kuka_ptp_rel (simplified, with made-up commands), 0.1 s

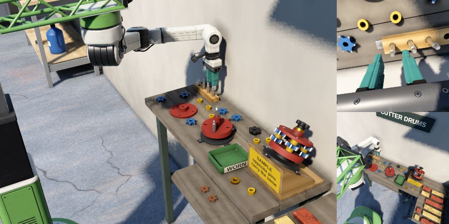R joints -56 75 88 72 -75 -87 -15, 866 162 105, -1 0 -100, 1 100 0, 36. Torso joints 511. Base. Camera -23 -1310 990, 34 78 -52, 90 -44 -7

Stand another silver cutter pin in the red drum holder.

PTP_REL {A1 0.17, A2 -0.63, A3 0.19, A4 -0.47, A5 0.52, A6 0.50, A7 0.20}
